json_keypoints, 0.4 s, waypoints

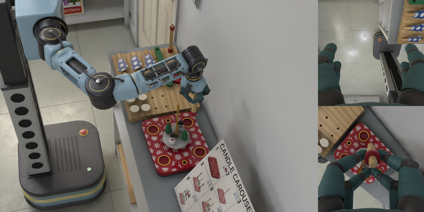R 537 -419 253, 14 14 -98, 74 -67 1, 12, tips 19 -12 130, 19 16 131, -19 6 130, -19 -5 130. L 402 254 320, 0 0 -100, 0 -100 0, 112, tips 19 66 131, 19 -66 131, -19 -66 131, -19 66 131. Base. Camera 125 -1450 1475, 17 63 -76, 97 -22 4
{"right": {"points": [520.2, -435.5, 370.7, 525.3, -407.9, 252.9, 549.0, -429.4, 253.3], "thumb": [18.6, -12.4, 130.3], "index": [18.6, 15.7, 130.7], "middle": [-18.6, 5.7, 130.1], "ring": [-18.6, -5.3, 130.2]}, "left": {"points": [402.2, 253.7, 439.6, 402.0, 188.0, 319.5, 401.9, 319.7, 319.6], "thumb": [18.6, 66.1, 131.0], "index": [18.6, -66.1, 131.0], "middle": [-18.6, -66.1, 131.0], "ring": [-18.6, 66.1, 131.0]}, "base": [0.0, 0.0, 0.000]}

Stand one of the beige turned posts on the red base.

{"right": {"points": [468.6, -554.5, 344.5, 478.9, -532.8, 226.5, 493.9, -546.0, 227.1], "thumb": [18.6, -2.8, 126.0], "index": [18.6, -1.0, 123.8], "middle": [-18.6, -7.9, 122.6], "ring": [-18.6, 8.2, 122.7]}, "left": {"points": [402.2, 253.8, 439.8, 402.2, 187.9, 319.8, 402.0, 319.6, 319.8]}, "base": [-0.1, 0.0, 0.000]}
